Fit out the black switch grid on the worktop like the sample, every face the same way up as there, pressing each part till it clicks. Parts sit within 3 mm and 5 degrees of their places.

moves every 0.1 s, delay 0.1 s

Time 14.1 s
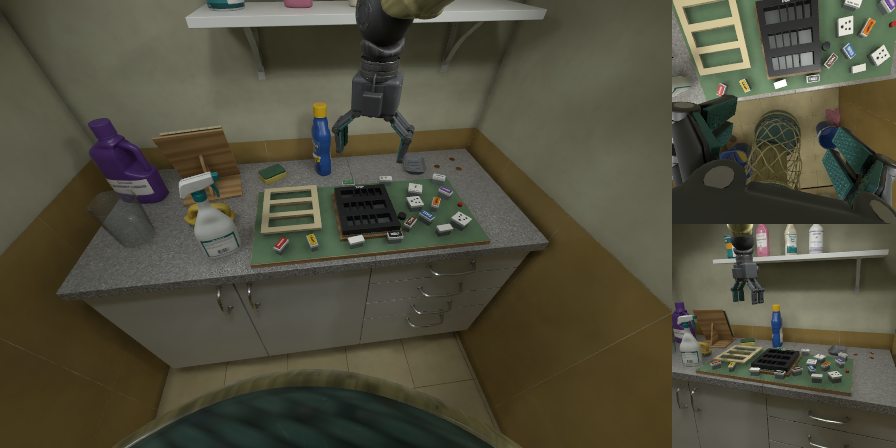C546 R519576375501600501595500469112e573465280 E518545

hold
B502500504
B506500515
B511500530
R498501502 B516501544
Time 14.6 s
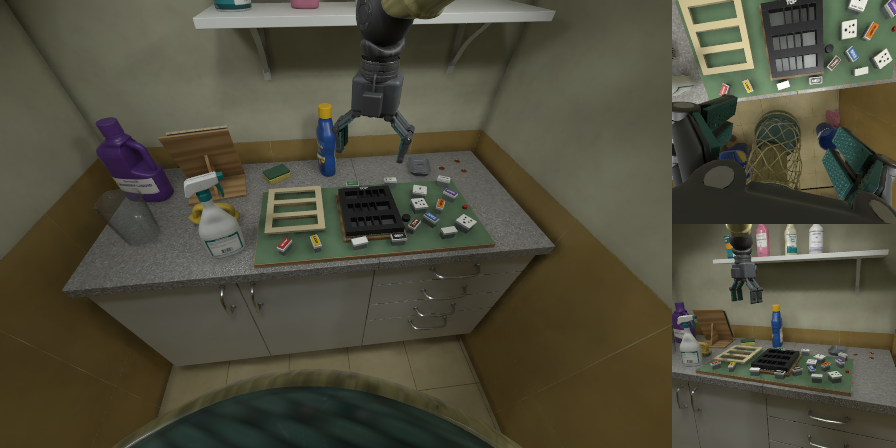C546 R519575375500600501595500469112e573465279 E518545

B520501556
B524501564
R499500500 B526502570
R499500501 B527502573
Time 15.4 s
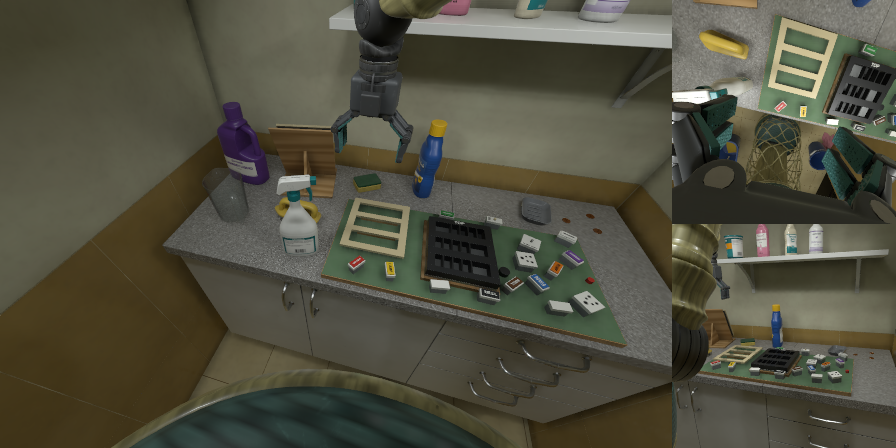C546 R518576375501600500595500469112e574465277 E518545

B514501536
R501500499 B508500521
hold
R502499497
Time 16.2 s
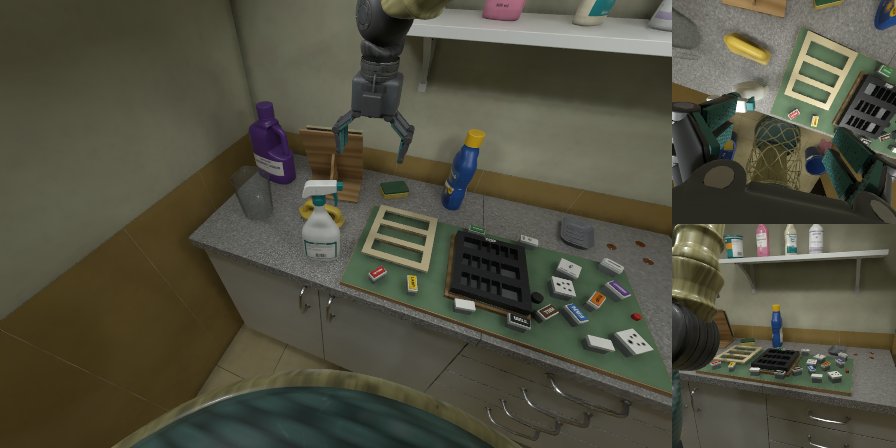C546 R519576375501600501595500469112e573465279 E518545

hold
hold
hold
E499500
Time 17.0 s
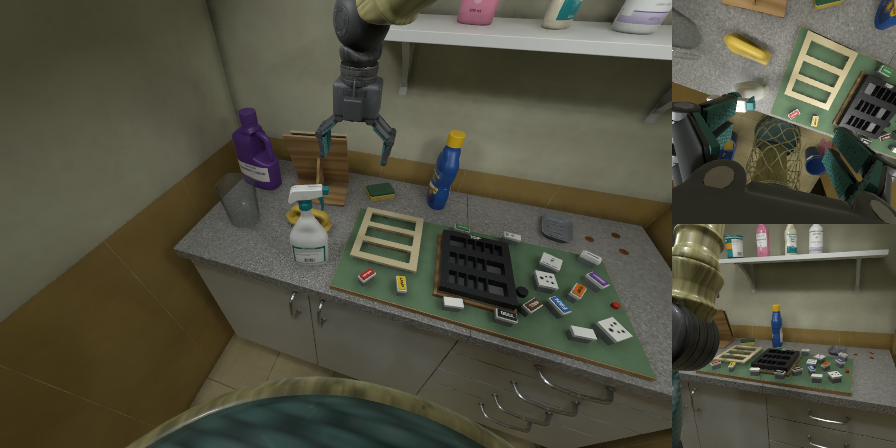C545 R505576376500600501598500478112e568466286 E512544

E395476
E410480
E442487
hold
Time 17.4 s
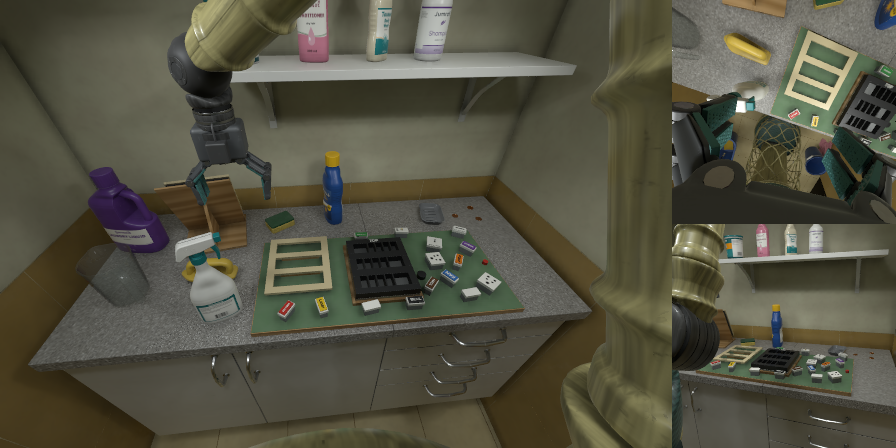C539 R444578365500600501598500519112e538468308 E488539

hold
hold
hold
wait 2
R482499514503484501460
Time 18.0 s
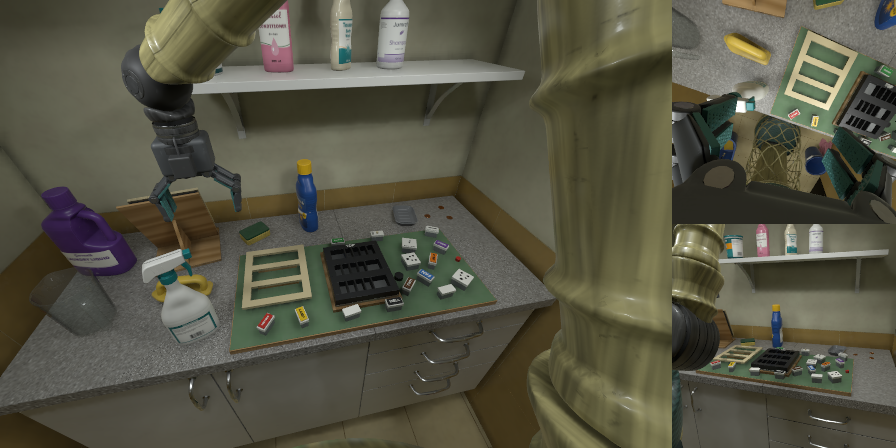C538 R436578361500600501597500526112e533468311 E485538

R463499528507468503460
R451501538509460502460
R447501540511457501460e476531535
R446499540512456501482
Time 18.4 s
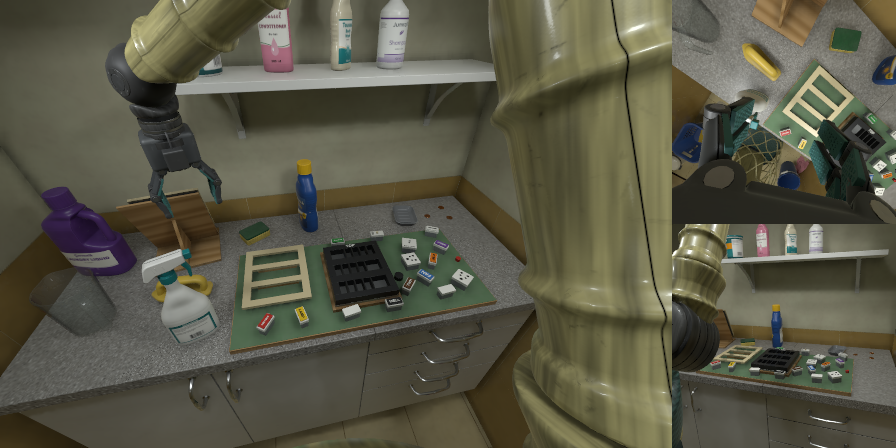C538 R423578371496600508580498560071e528475320 E485538

R447499540513455500500
R447499540514455498500
R445499541515456497500
R445500541516457495500e465538520
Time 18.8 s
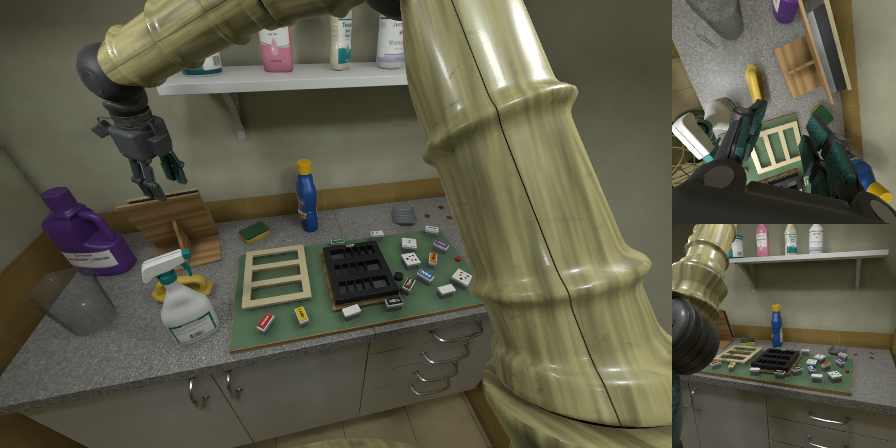C538 R400578388489597520525483595054e515490333 E485538

R446500540518457494500e463539517
R447499541518457493500e461540512
R447499540519458491500e458542507
R450499537519462491500
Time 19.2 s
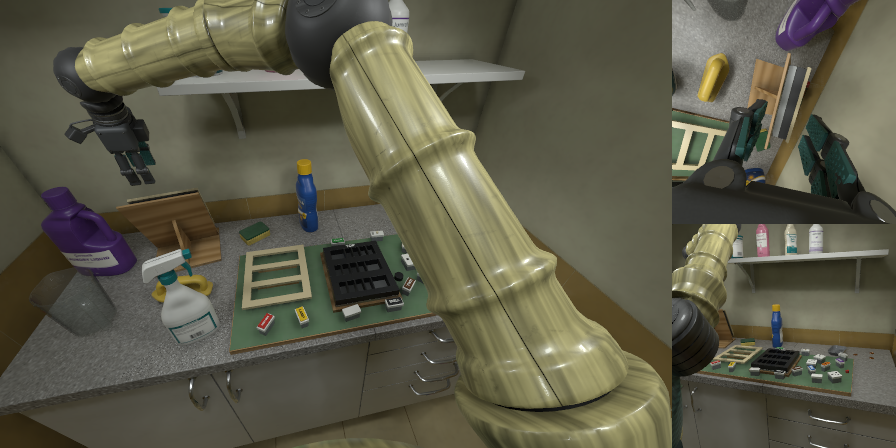C538 R377578406482593533462463585054e499508341 E485538

R456500532517467492500
R474499520511481495500
R492499507505493499500
hold
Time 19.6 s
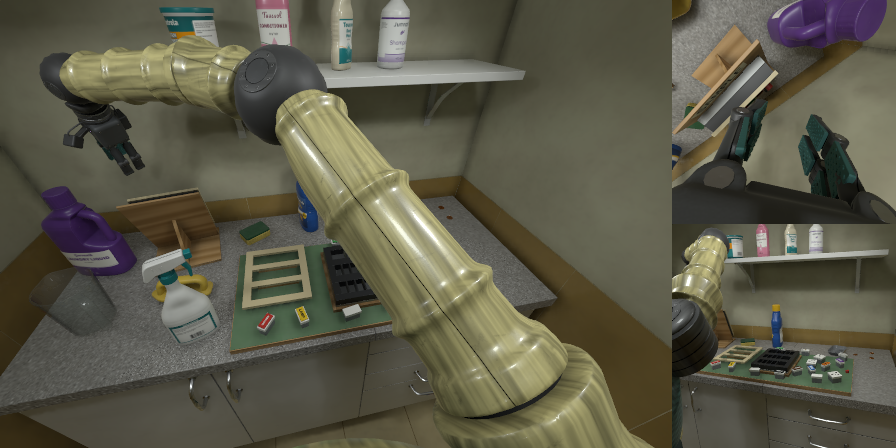C538 R361578419476588542425456550054e483523341 E485538

hold
R520503484493500496500
R540507467485500491500
R556505457481500488500e540481514
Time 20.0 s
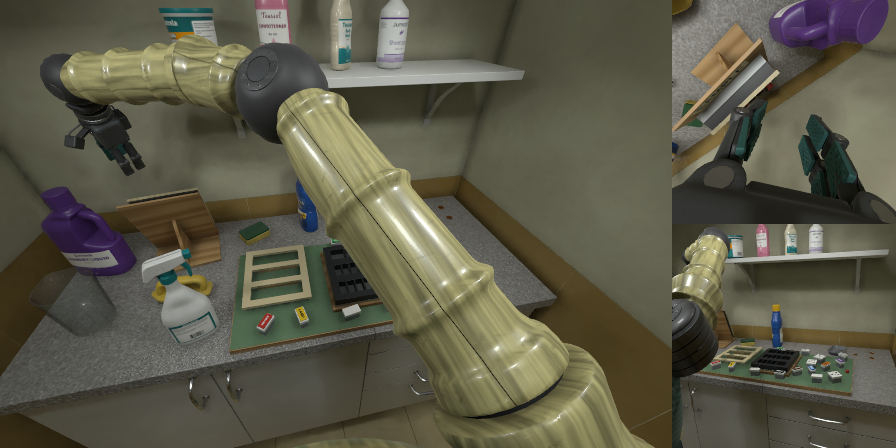C538 R366579415479591537423461551054e491518343 E485538

R561506453479500487500e542486515
R559508454478500487500e540490514
R552509457479500488500
R532504474486500492500
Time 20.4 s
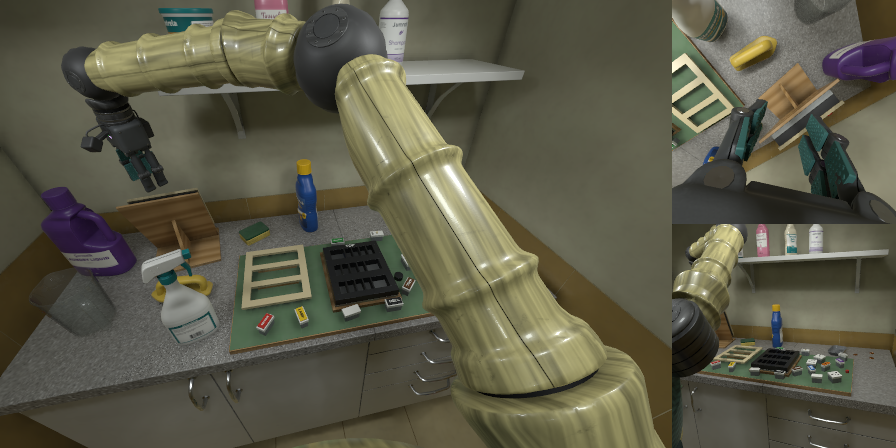C538 R387581398493599512419487558054e504513348 E485538

R512500490
hold
hold
hold
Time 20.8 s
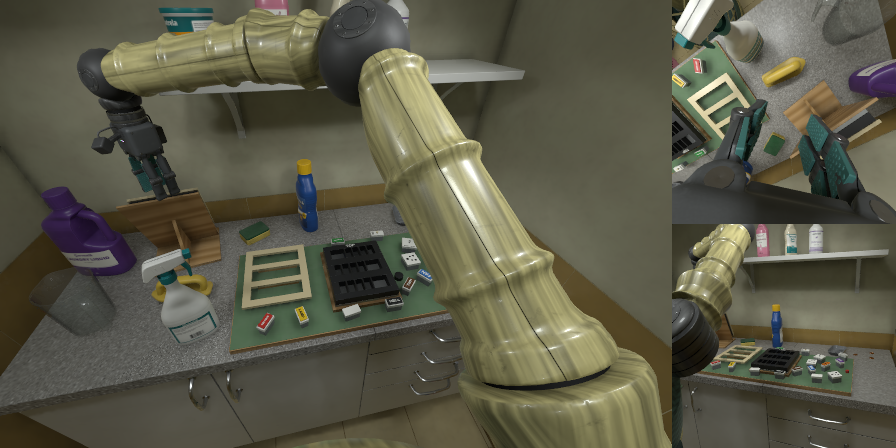C538 R396583391500600501419499559054e510512349 E485538

hold
hold
R500500500
hold
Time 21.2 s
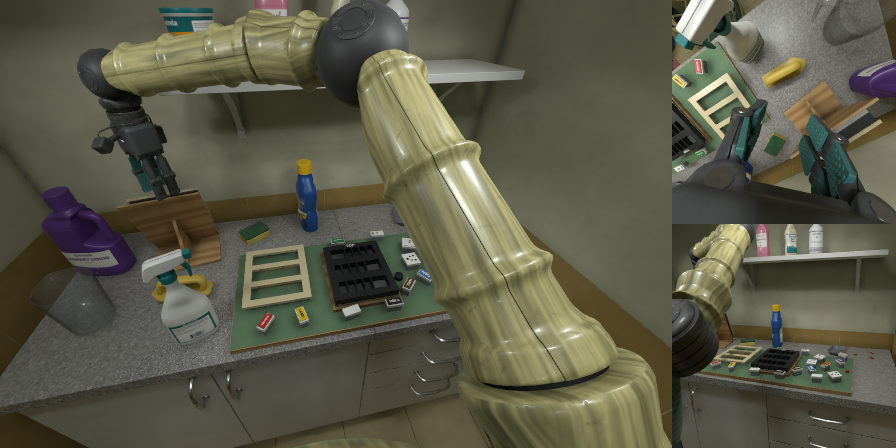C538 R396582391500600500419500559054e509512349 E485538

hold
hold
hold
R500500499
R502502499
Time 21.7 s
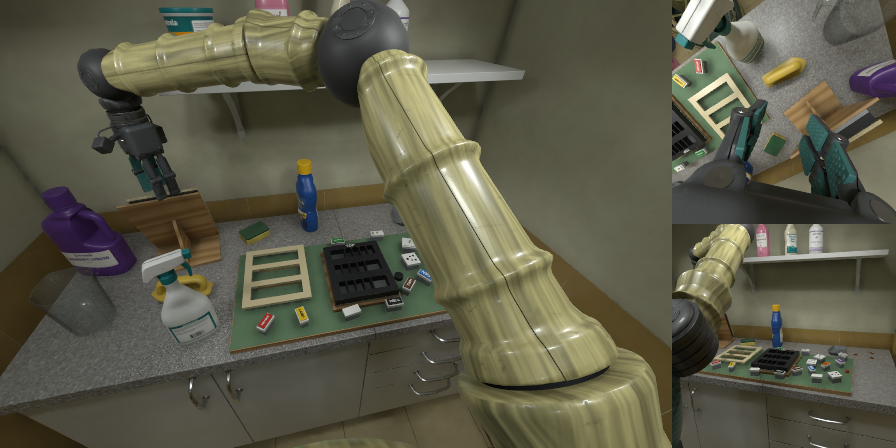C538 R396582391500600500419500559054e509512349 E485538

R504507498501501500500
R506512497502501499500
R509516495503502499500e506491497
R513521493503503499500e509487495
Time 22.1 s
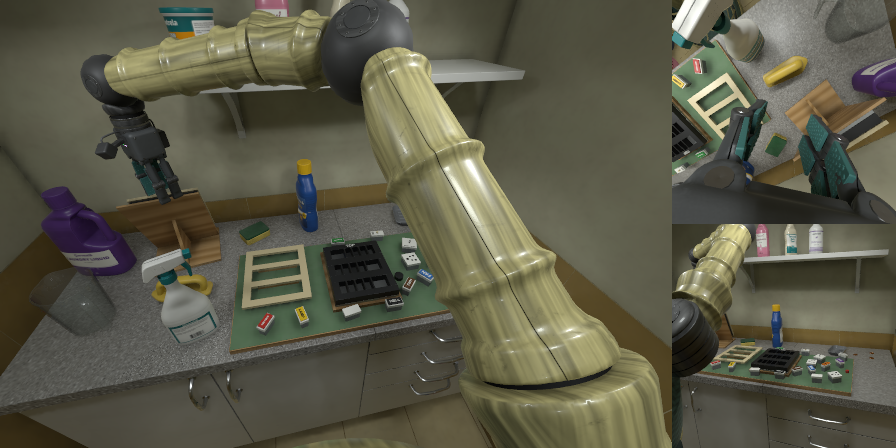C538 R397585390500600502420499559054e511512349 E485538

R518526492503504500500e511486495
R524531492503504500500e513486494
R529534491503505499500e514485493
R534537489503506499500e515484493
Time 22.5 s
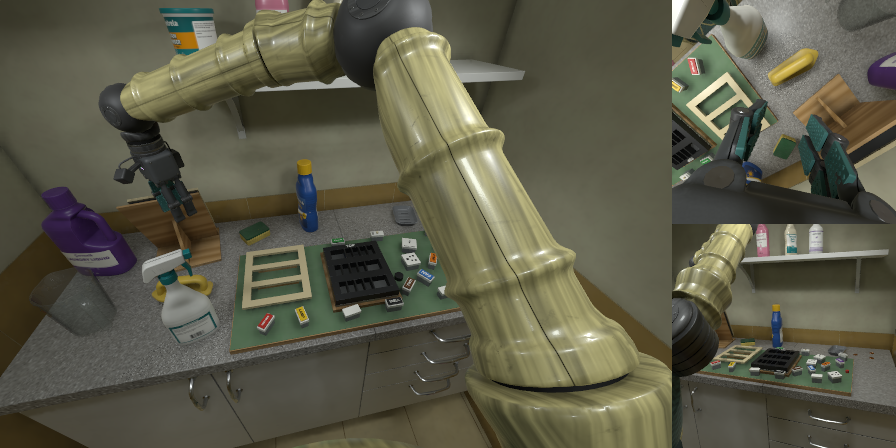C538 R405597387501600506423497564054e515506347 E485538

R540538487502506500500e516482492
R546539485501507500500e518482491
R551539483500508500500e518483491
R553537481499508500500e518483491
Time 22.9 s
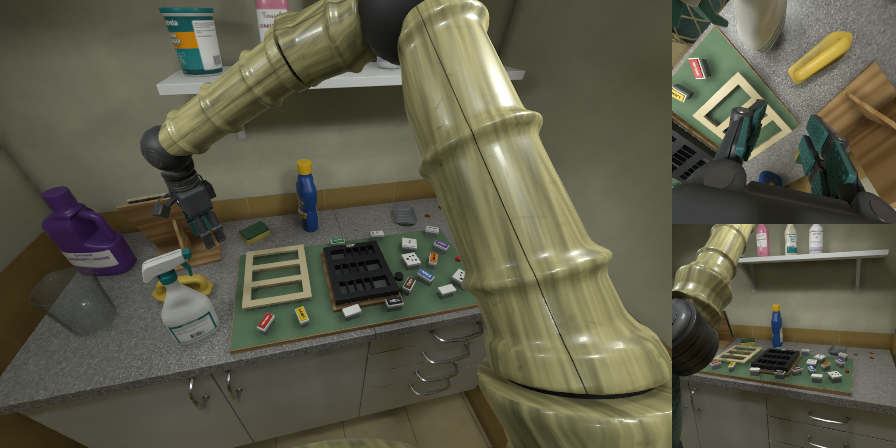C538 R422614382502600510429495571054e522498343 E485538

R555535478499509500500e518483490
R556532475498509500500e518484490
R555528474497509501500e517485490
R553525473497510501500
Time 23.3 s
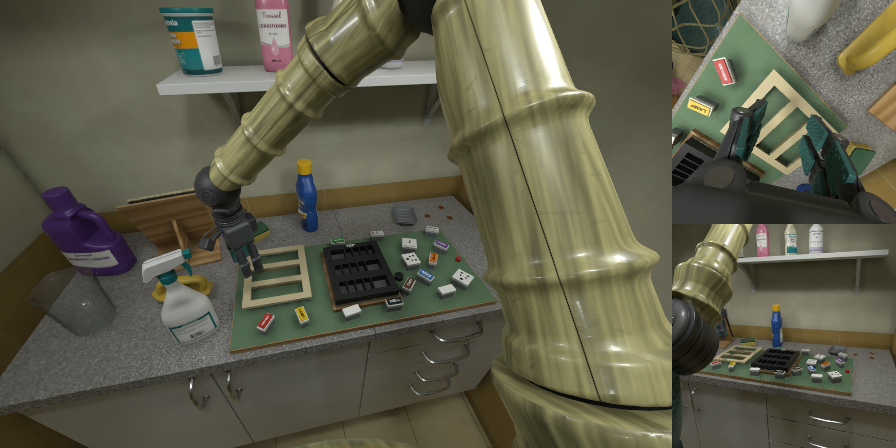C538 R446629372503600508439495579054e530491339 E485538

R549521473497510501500
R543516474497508501500
R537513476497507500500e511492492
R530510480497506500500e508493493
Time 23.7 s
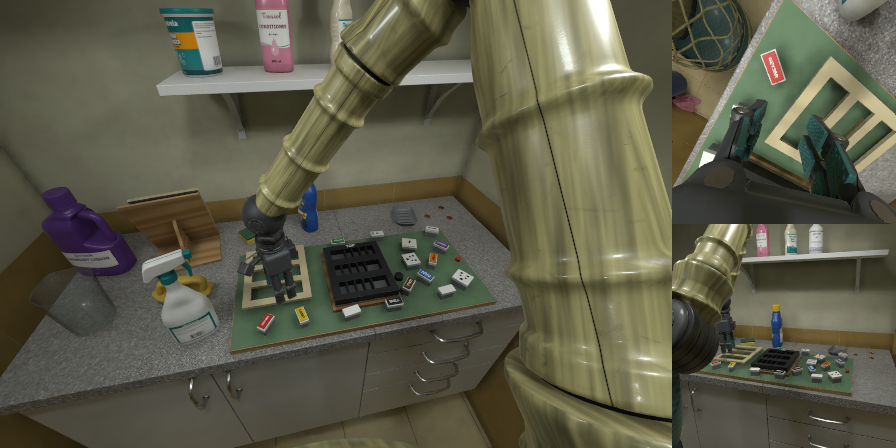C538 R467639360501600504451497587054e537485335 E485538

R522507483497505500500
R515504488498504500500
R508502494
R503501498
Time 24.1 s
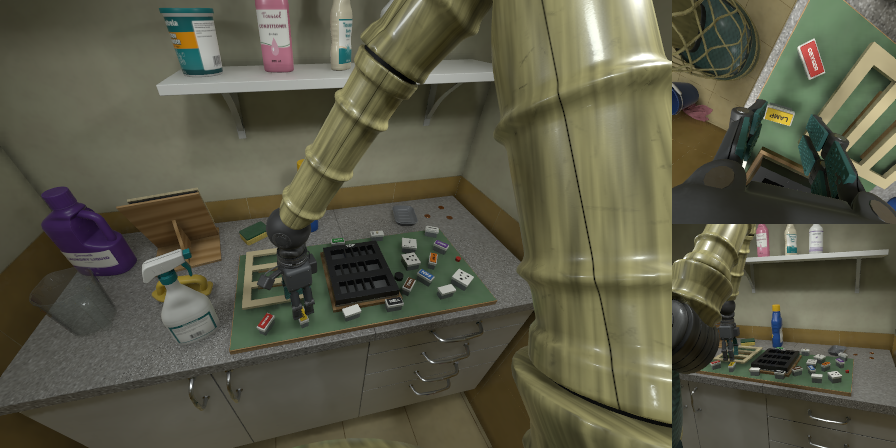C538 R478642353500600500458500591054e540483332 E485538

hold
hold
hold
hold
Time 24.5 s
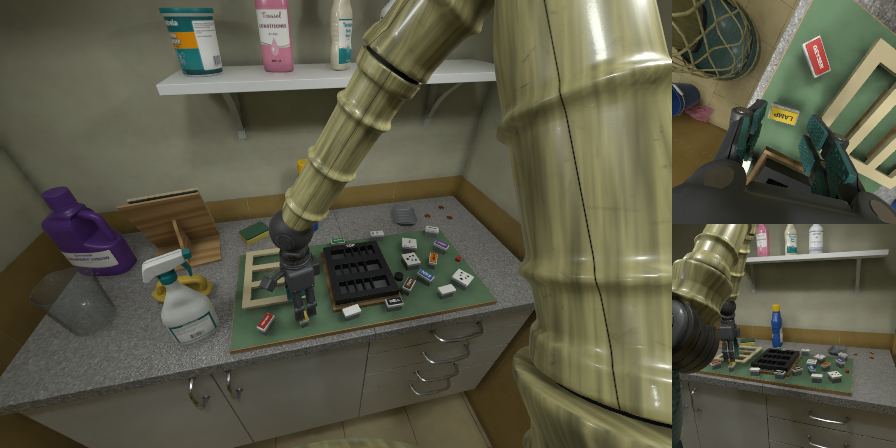C538 R479642352500600500458500591054e541483332 E485538

hold
R498500500
hold
hold
hold
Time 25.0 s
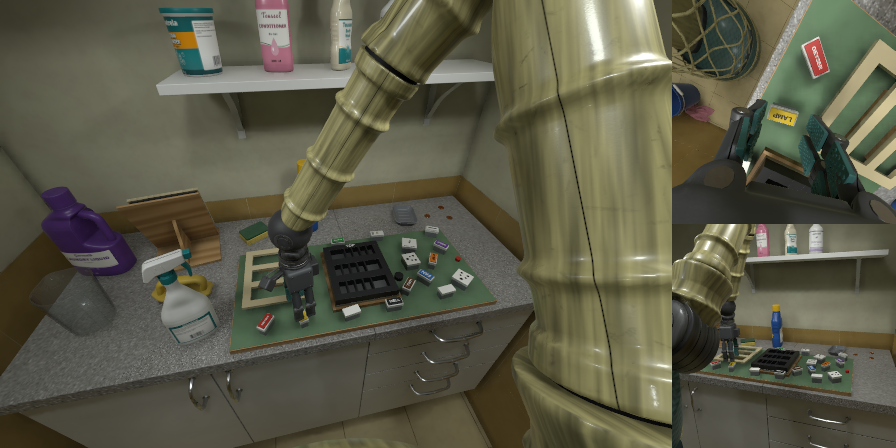C538 R478642352500600500458500591054e540483332 E485538

R500516498
R500530497
R499524498
R499508500500500500480
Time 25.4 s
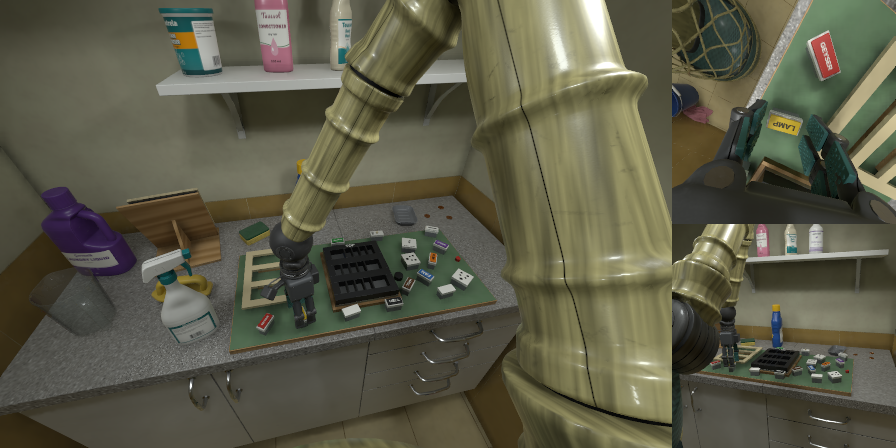C538 R478650352500600500458500591054e534486334 E485538

R501500499
hold
hold
R499497501
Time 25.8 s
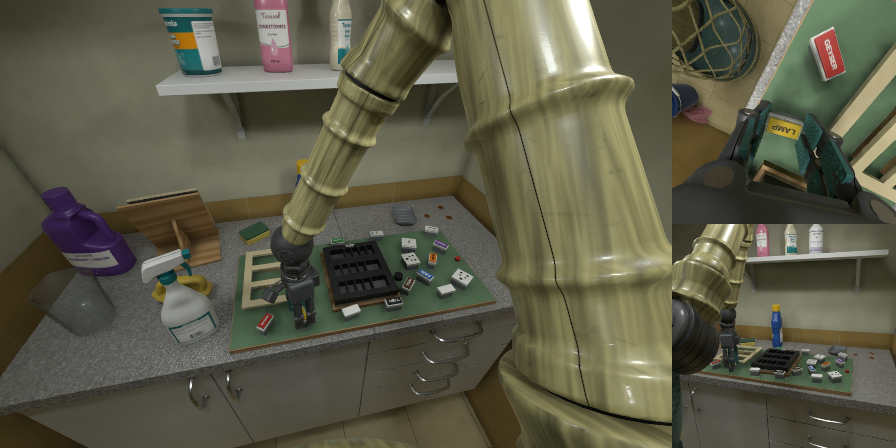C538 R478651352500600500458500591044e532487335 E485538

R499480500
R500463500500503500500
R501462500500517500500
R502471502500533500500
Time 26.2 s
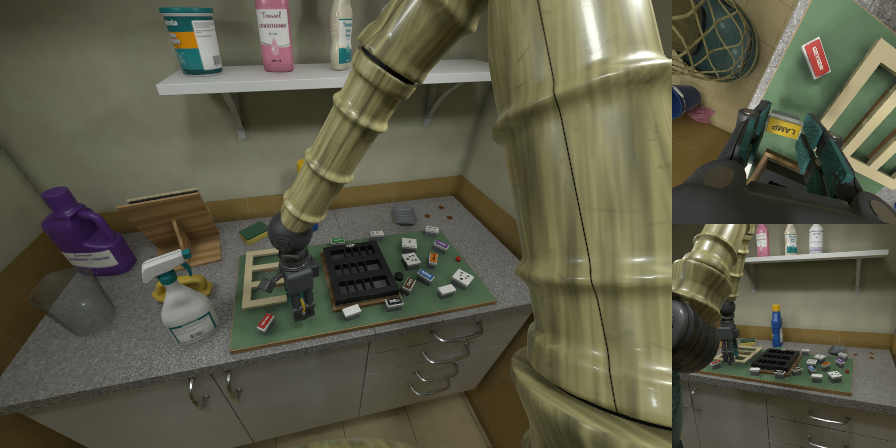C538 R478641352500600500463500593044e539482332 E485538

R504481508500542500500
R507488513499545499500
R511495517499545499500
R512499519500545500500
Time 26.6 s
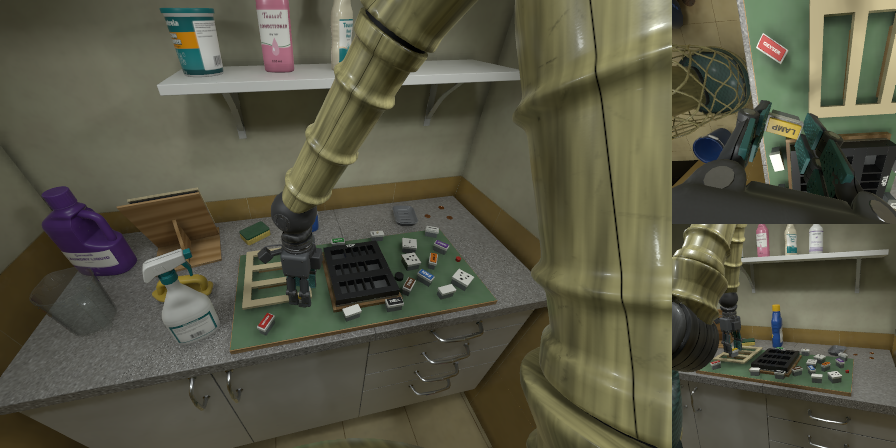C538 R481633356500600500525500597044e538475322 E485538

R511501518501544500500
R511500518500544499500e483498492
R512501518500545499500e483500495
R513502519500545499500e481501495
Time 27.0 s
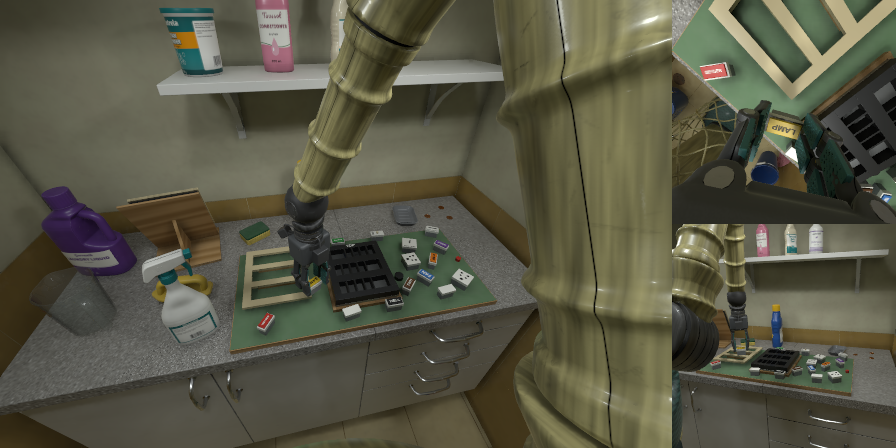C538 R487633364500600500580500560044e531473318 E485538

R512502519500545499500e479502495
R511501518500544499500e479503495
R511501518500544499500e478503495
R512501519500545500500e477505496
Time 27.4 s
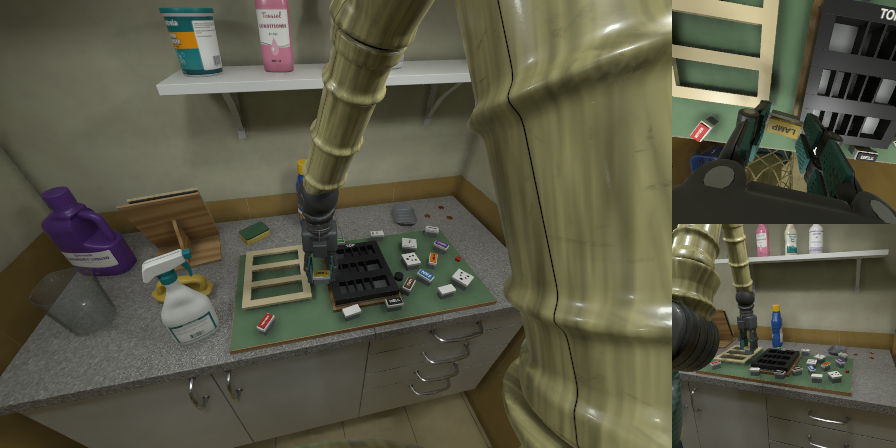C538 R492634372500600500600500496044e523474316 E485538

R512502519500545500500e477506497
R511502519500544499500e476507498
R511502518500544499500
R512502518500545499500
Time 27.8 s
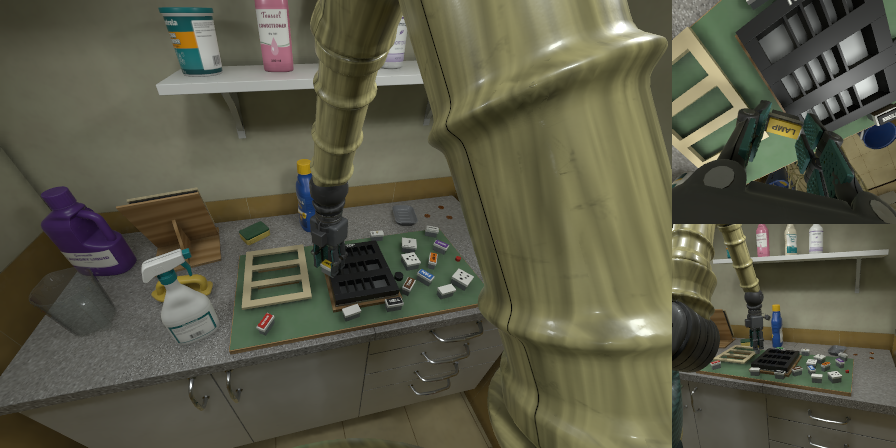C538 R497635381500600500575500434044e513476315 E485538

R512502519500545499500
R511501517500541499500e481510502
R507500511501525500500
R503500503501509500500
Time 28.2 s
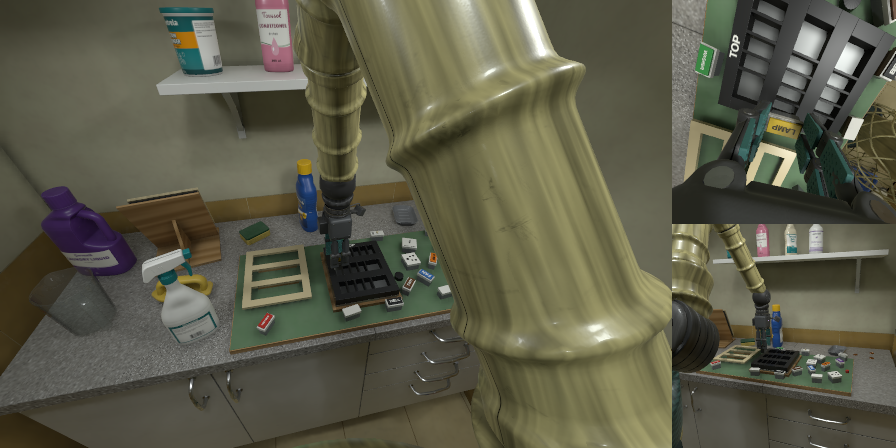C538 R502635388500600500522500403044e503481316 E485538

hold
hold
R501508499
R504515499
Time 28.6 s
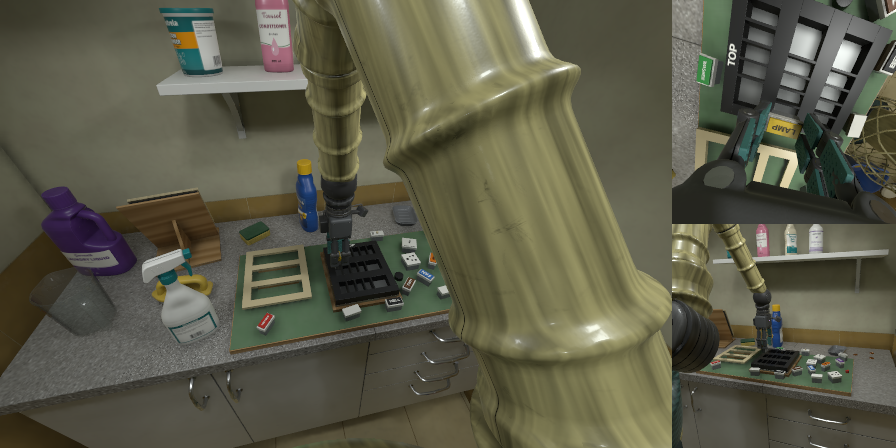C538 R503636388500600501519501402044e502481316 E485538

R503516500
R501513500
R499514499500500500500
R500518500
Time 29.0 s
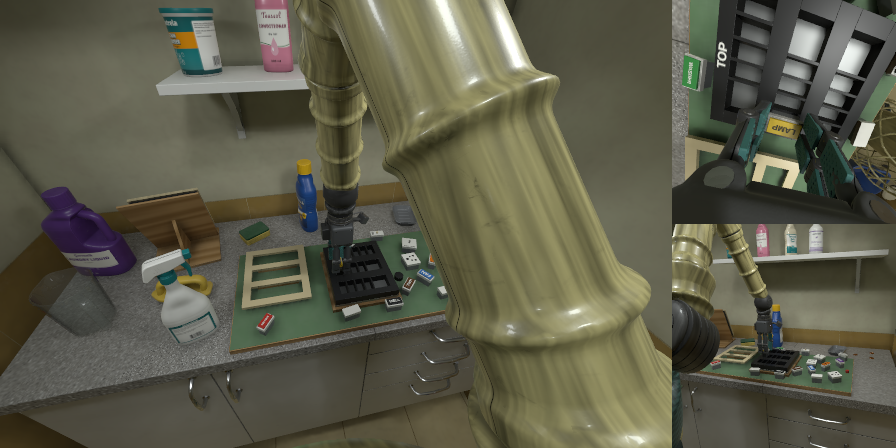C538 R504642388500600500519500402044e503484320 E485538

R500521500
R500522500
R500519500
hold
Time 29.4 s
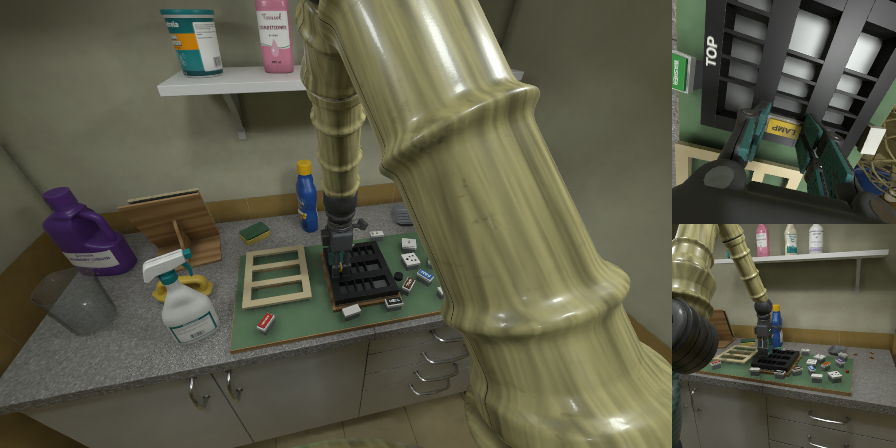C538 R503647389500600501519501402044e503487325 E485538

hold
R500509500
R500501500499500500510
R500500500
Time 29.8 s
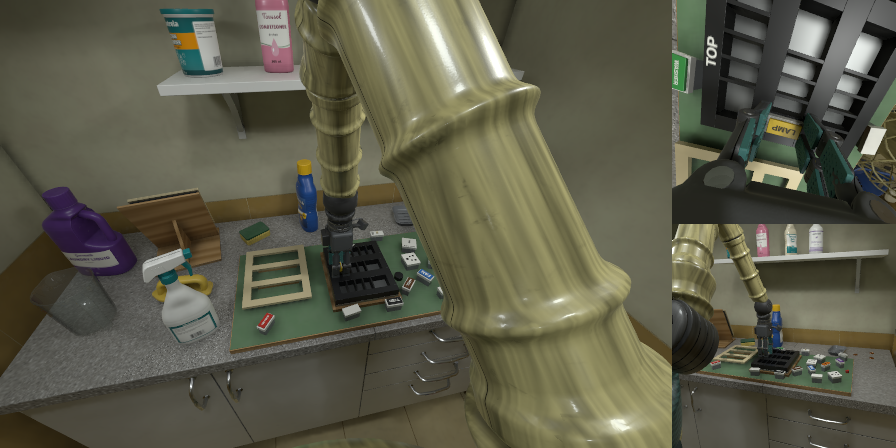C538 R504646388500600501519501402044e503487324 E485538

hold
hold
R502496500500499500500
R509486502500492500500
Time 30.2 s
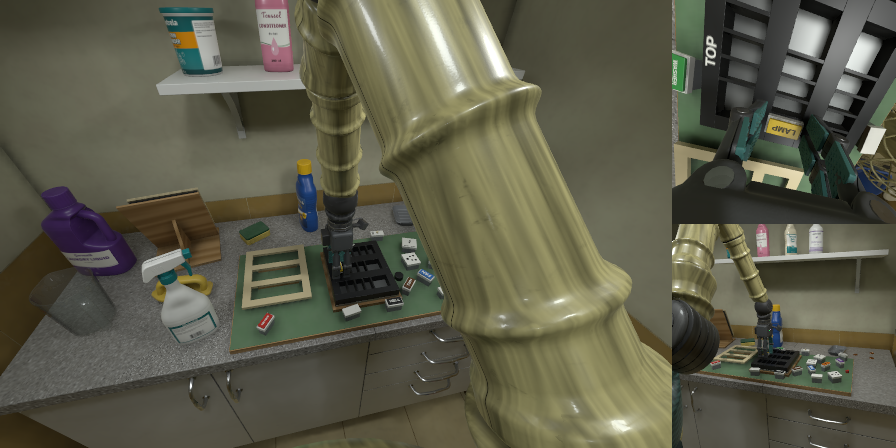C538 R504646388500600500519500402054e503487323 E485538

R519477505500483500500
R534482508500472501500
R547494511500463501500
R553502514501458500500
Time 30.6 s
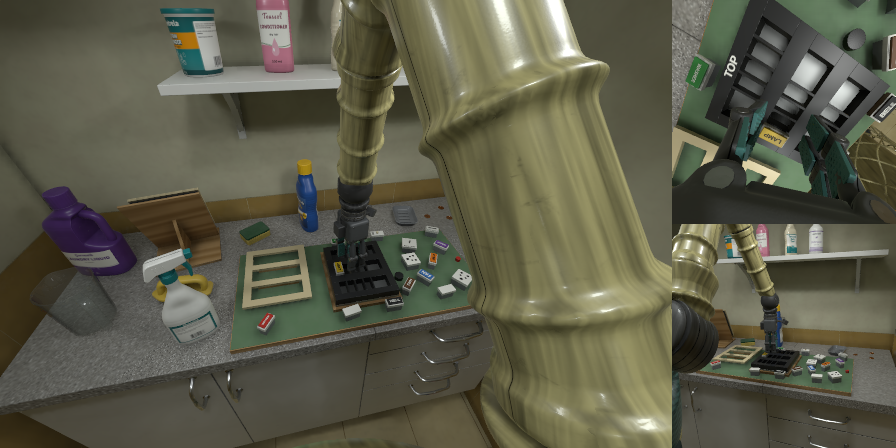C538 R515639391500600500549500413054e514482324 E485538

R553504515501457500500
R552502513501457500500
R552502513500458500500
R552503513500458500500
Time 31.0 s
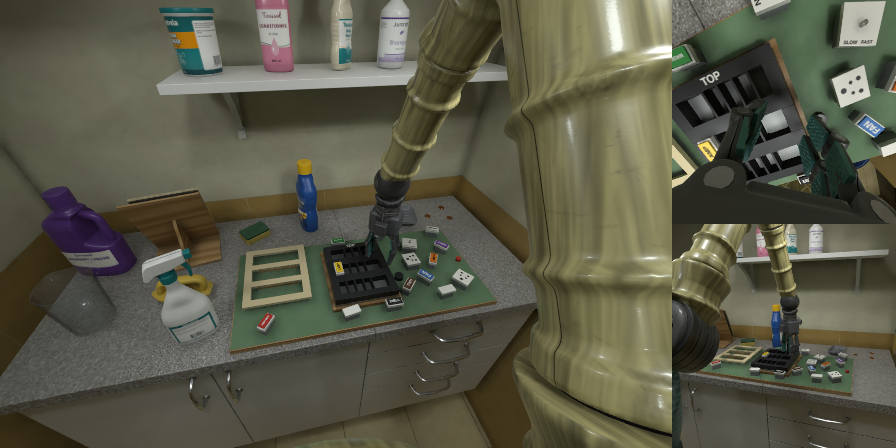C538 R538640396500600500592500460054e543481331 E485538

R550504513501460500500
R542503510501466500500e556510503
R531501508501474500500e544509501
R516500505501485499500e523505500
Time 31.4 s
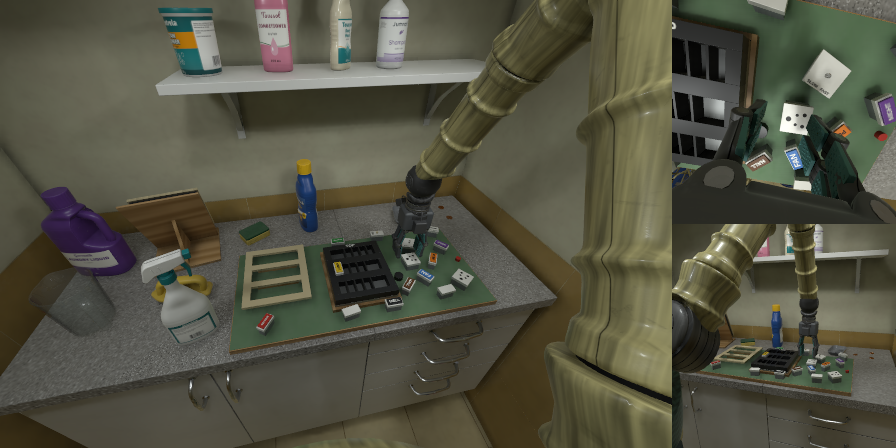C538 R558642401499600500599501514054e571485333 E485538

R505500501500495499500e505501500
hold
hold
hold
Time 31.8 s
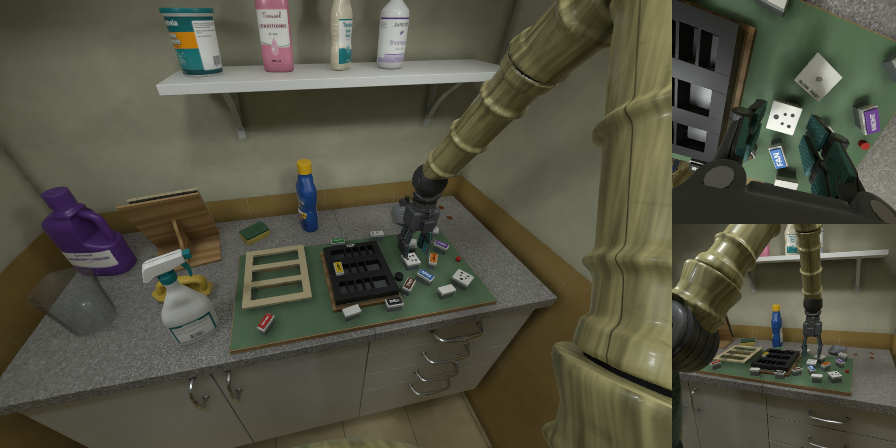C538 R561642402500600500597500523054e577487333 E485538

hold
R500516499
R500528497
R500523498
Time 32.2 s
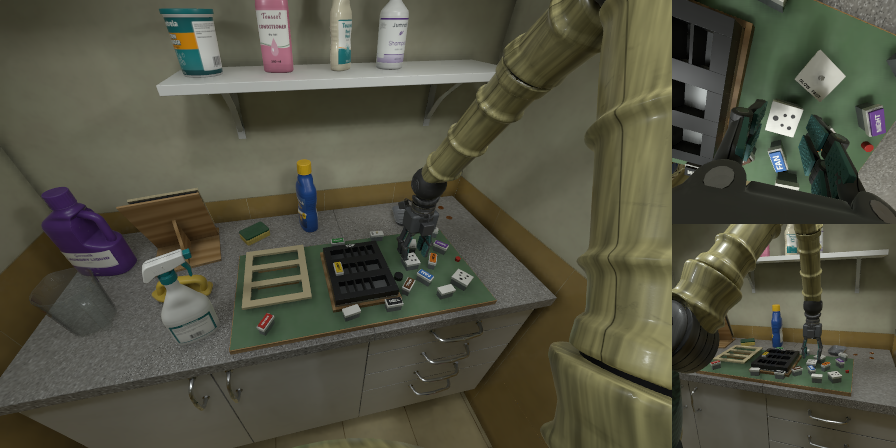C538 R561646402500600500597500523054e577488335 E485538

R500509500500500500480
hold
hold
hold
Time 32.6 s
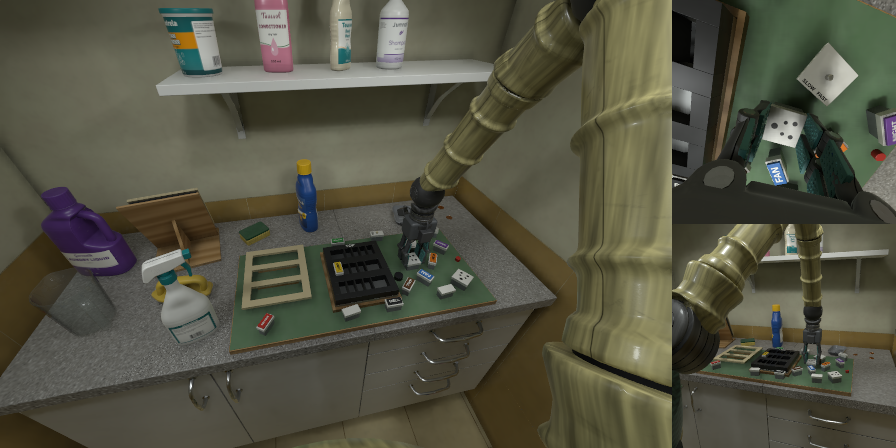C538 R561650401500600500597500523044e576491338 E485538

R500497500
R500478500
R497459499500503500500
R482455499500519500500
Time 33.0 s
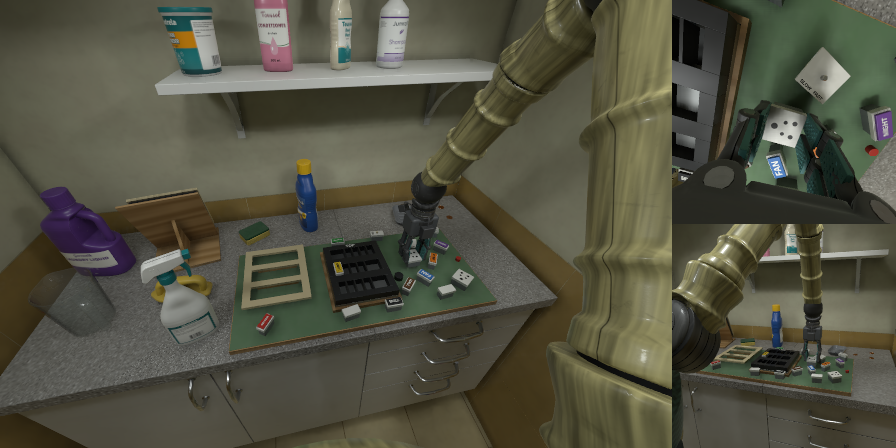C538 R561644401500600500598500522044e576489335 E485538

R465465501500537499500
R448483504499545499500
R439497504499546499500
R438503503499546500500
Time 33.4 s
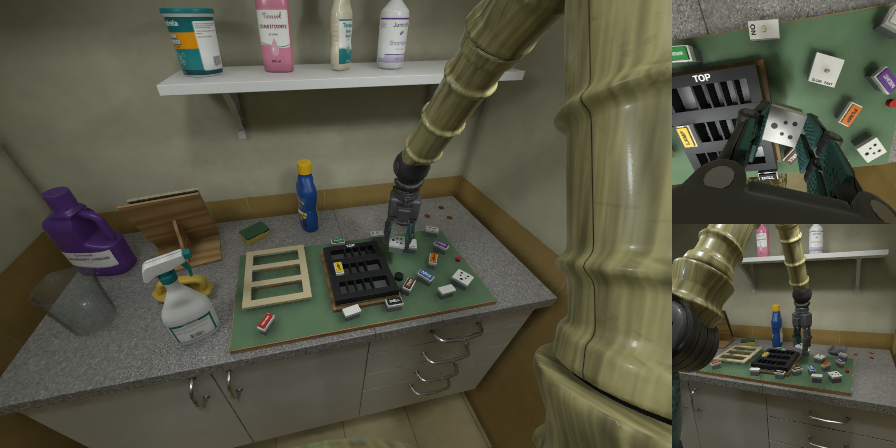C538 R545633402500600500595500469044e558480329 E485538

R438503502500547500500e428507497
R438502502500546500500e429510493
R439503503500544500500
R448503503500538500500
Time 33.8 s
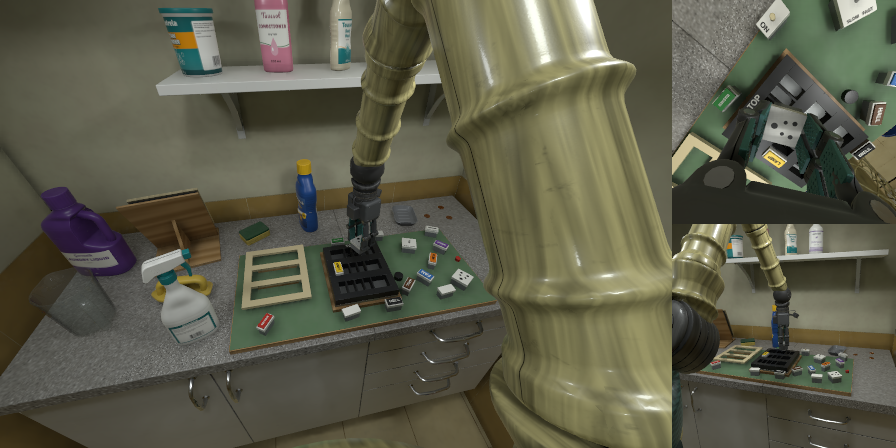C538 R517634404501600500553500415044e524482328 E485538

R461502502500529500500
R479500501500516501500
R494500500500506501500
hold
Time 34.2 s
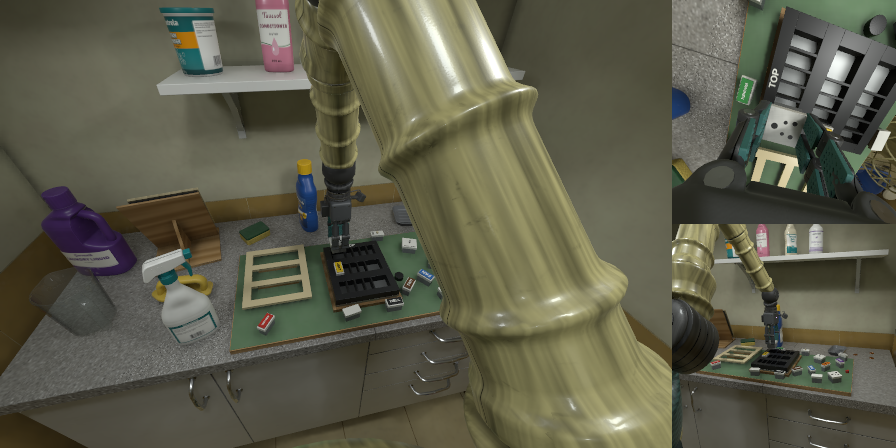C538 R503635405500600500519500402044e503487324 E485538

hold
hold
hold
R501509500
